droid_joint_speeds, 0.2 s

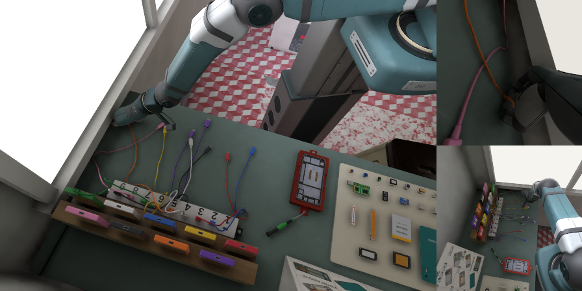R joints 103 94 60 -24 -32, -97 -655 798, -38 -19 -91, 21 -97 12, 1, tips 17 35 105, 18 58 108, 7 44 62. Torso joints 863. Base. Camera 415 -502 1599, -43 14 -89, 18 98 7

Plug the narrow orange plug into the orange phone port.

[-0.02, 0.02, 0.13, -0.38, -0.61, 1.00, 0.000, 0.000, 0.000, 0.000, 0.000, 0.000, 0.000, 0.000, 0.000, 0.000, 0.001, 0.000, 0.00]
